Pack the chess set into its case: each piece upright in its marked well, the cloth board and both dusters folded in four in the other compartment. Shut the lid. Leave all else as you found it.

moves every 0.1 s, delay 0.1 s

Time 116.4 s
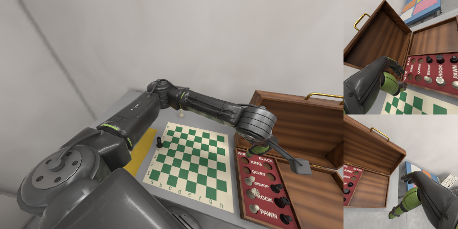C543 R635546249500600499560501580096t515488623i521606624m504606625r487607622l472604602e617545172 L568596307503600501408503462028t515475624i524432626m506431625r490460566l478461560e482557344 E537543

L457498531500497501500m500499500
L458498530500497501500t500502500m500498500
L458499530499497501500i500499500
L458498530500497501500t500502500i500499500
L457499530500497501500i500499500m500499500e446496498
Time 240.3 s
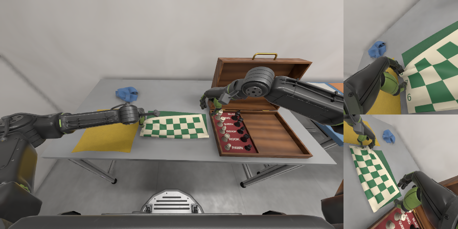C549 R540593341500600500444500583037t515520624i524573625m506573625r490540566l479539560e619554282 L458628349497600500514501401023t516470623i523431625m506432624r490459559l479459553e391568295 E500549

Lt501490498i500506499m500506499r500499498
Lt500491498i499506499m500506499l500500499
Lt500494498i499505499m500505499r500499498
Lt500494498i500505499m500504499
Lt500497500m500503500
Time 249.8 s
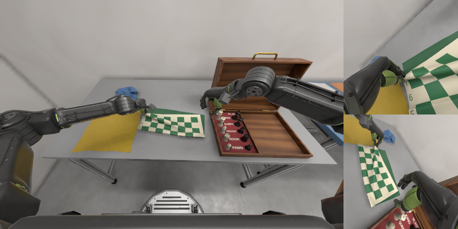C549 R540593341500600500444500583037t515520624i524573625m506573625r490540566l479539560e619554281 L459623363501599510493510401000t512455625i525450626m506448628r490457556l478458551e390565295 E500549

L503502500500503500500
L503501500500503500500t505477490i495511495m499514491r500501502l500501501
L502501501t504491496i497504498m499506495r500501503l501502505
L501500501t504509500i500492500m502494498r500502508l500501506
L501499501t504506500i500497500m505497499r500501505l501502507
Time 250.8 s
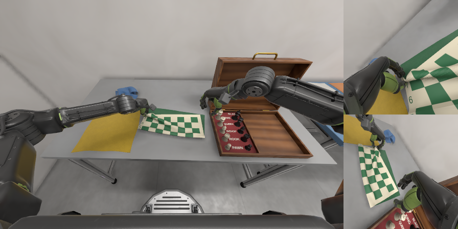C549 R540593341500600500444500583037t515520624i524573625m506573625r490540566l479539560e619554281 L460624365501600510490510401017t515469624i523437626m507437625r490459565l479461560e392566296 E500549

L500499502t500504500i500495500m500495500
Lt500504500i500496500m500496500
L500499501t500505500i500495500m500495500
L500498501
L500498502t500505500i500496500m500496500
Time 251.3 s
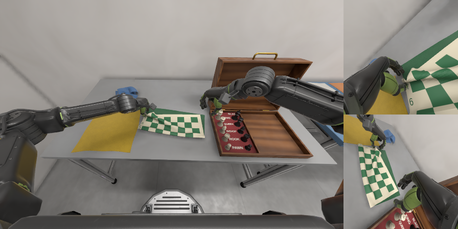C549 R540593341500600500444500583037t515520624i524573625m506573625r490540566l479539560e619554281 L460624366501600510490510401031t515476624i523430626m506430625r490459566l479461560e392566296 E500549

Lt500504500i500497500m500497500e501495502
L500499501t500505500i500495500m500495500
L501499501t500504500
L501498501t500505500i500496500m500496500
L500496501t500503500
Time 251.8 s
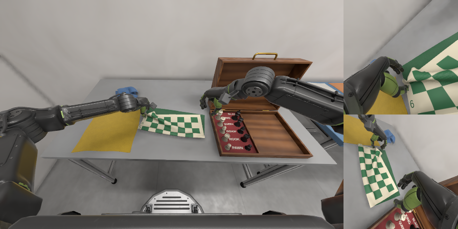C549 R540593341500600500444500583037t515520624i524573625m506573625r490540566l479539560e619554281 L460624367501600510490510401044t515483624i523424626m506424625r490459566l479461560e393564297 E500549

L499494501t500503500i500497500m500497500
L498491500
L497488499t500502500m500498500
L497486499
L497486499i500499500
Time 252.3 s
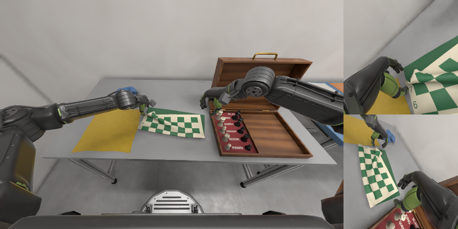C549 R540593341500600500444500583037t515520624i524573625m506573625r490540566l479539560e619554281 L460619367501600510490510401050t515486624i523421626m506420625r490459566l479461560e392562297 E500549

L497488499
L498492499
L499496499
hold
hold
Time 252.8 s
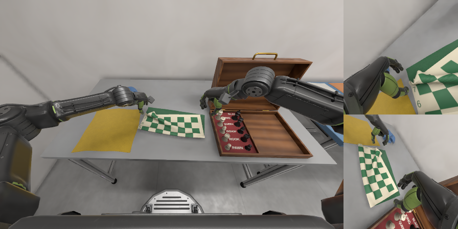C549 R540593341500600500444500583037t515520624i524573625m506573625r490540566l479539560e619554281 L459616367501600510490510401051t515486624i523420626m506420625r490459566l479461560e391561296 E500549

R499503497501503500500 L500499496500501500500
R497509494501507500500t500501500m500499500 L499499491t500499500i500501500m500501500
R496515492502511500500 L499499486500501500500t501494500i500503500m500503500r500500499l500500499
R495518490503513501500 L499500483500502500500t500497500r500501500l501500500
R494520489503514501500i500499500 L500501481500502500500t501492499i500505499m500504499r500500499l500500499
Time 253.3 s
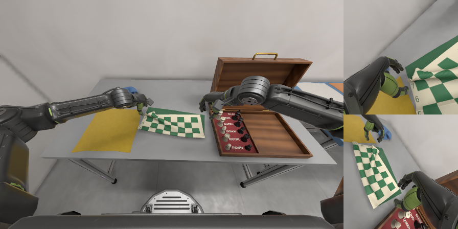C549 R538599338499600503456497590036t515521624i524573625m506572625r490540566l479539560e619556281 L459616362501600510487510401045t515483624i523422626m506422625r490460566l479461559e389561294 E500549

R494521489502515501500i501500500 L500501481500502500500t500499500i500503500m500503500r500500501l500500501
R494521490503515501500t501505500i500498500m500497500r500500499l500500499 L499500482500502500500t500495500i500503500m500503500r500500499l500500499
R495521489503515501500t501500500i500501500m500499500r500499500l500501500 L499500482500502500500t500500501r500500501l501500500
R494520489503515500500t500504500i499498500m500498500r500500499 L500500481500502500500t500495499i500503499m500503499r500500499l500500499
R495520490502515500500t500499500i500499500m500501500r500500501 L500501481500502500500t500501500i500501500m500500501r500500501l500500501e493497493
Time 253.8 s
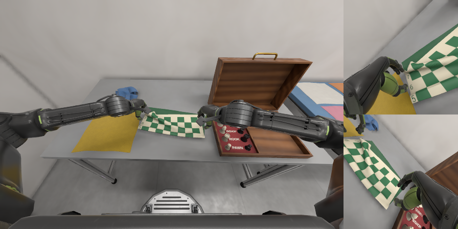C549 R535610333499600508483492598032t515523624i524572625m506570625r490540566l479539560e615565285 L458617353501599510484510402036t515478624i523427625m506427625r490460566l479461559e385562290 E500549

R495518491502512501500i500499500 L500503484t500501500m500501500
R497515493502509501500l500499500 L500504486500501500500t500501500i500499500m500499500
R498512495501505500500e495507504 L500506488499502500500i500501500m500501500
R499510496500503499500 L500507489i500501500
R499509497500503499500 L500508490500501500500t500496500i500502500m500502500r500500499l500500499
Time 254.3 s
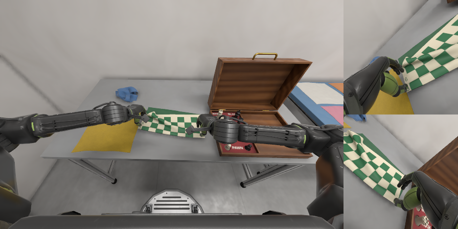C549 R534619330500599511498489599033t515523624i524571625m506571625r490540566l479539560e611571288 L458620346502600509481510402035t515478624i523428625m506427625r490460566l479461560e382562287 E500549

R499510497500503500500 L500509490t500501500i501500500m500501500
R499510497500503500500 L500509490500501500500t500497500i500502500m500502500
R500510497500503500500 L500508491t500502500i500501500m500501500
R500507498500502500500 L500505493500501500500i499500500r500500501l501500501
R500505498 L500504494i500499500
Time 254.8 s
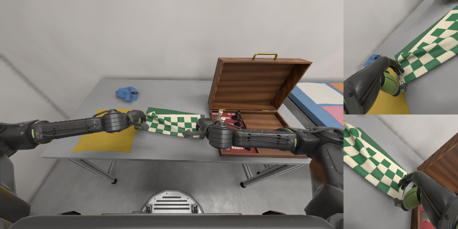C549 R534624329500599511503489599033t515523624i524571625m506571625r490540566l479539560e609575288 L458624341502600510480510403033t515477624i524430625m506429625r490460566l479461559e381565285 E500549

R500502498500501500500
R500500499
hold
hold
R500500499 L500500499
R500501499499500500500 L500501499
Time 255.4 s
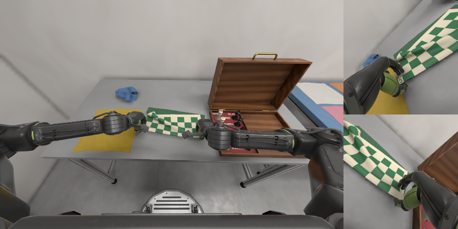C549 R534625329500599510504490599033t515523624i524571625m506571625r490540566l479539560e609575289 L458625341502600510479510403034t515478624i524429625m506429625r490460566l479461560e381565285 E500549

R500503499 L500503499499500500500
R501504500498500500500 L501504499498500500500
R501505500 L501505499498500500500
R501504500498500500500 L500504500498500501500
R500503499t500505499i500498499m500497499r500500499l500501499 L500503500t500496500i500502500m500503500r500500499l500500499
